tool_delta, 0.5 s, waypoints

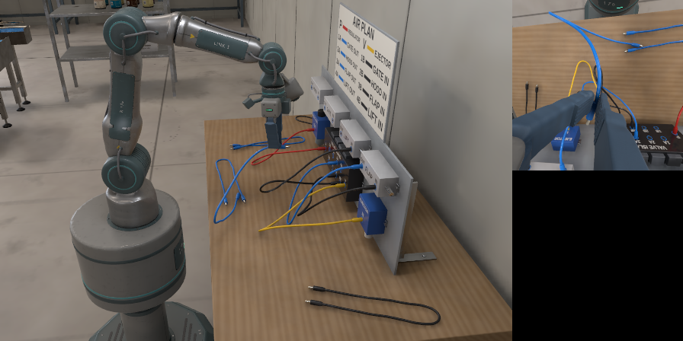R 49 607 1195, 5 100 -8, 23 7 97, 8. Base. Camera 1663, -1 50 87, 100 1 0

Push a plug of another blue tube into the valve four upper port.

R453606557526489461498 B500500500
